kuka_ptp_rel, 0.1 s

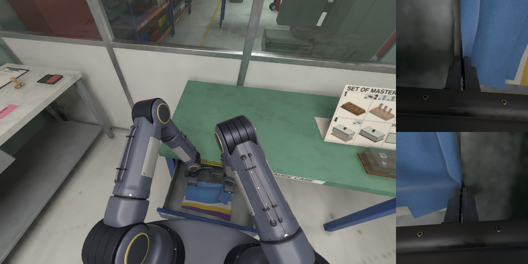R joints -36 81 -29 106 -47 -7 -17, 425 -78 720, 19 -1 -98, 98 4 19, 2. L joints -4 72 2 102 -72 23 -13, 411 99 720, -1 0 -100, -100 -3 1, 3. Torso joints 577. Base. Head 10 50. Camera 50 14 1586, 63 11 -77, 17 -98 0

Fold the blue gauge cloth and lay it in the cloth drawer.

R: PTP_REL {A1 -0.83, A2 0.57, A3 -0.76, A4 0.17, A5 0.74, A6 -0.89, A7 0.08}
R: GRIP(0.0)
L: PTP_REL {A1 -0.12, A2 0.13, A3 0.02, A4 -0.16, A5 0.20, A6 0.26, A7 0.17}
L: GRIP(0.0)
